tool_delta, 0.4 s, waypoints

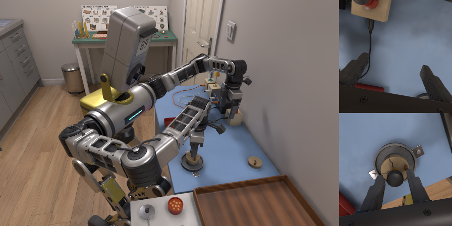R 115 584 567, 0 100 0, -9 0 -100, 38. L 284 529 774, 0 100 0, 19 0 -98, 90. Base. Camera 663, 2 58 81, 100 -3 0

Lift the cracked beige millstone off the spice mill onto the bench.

R500500500500500603500 B500500500
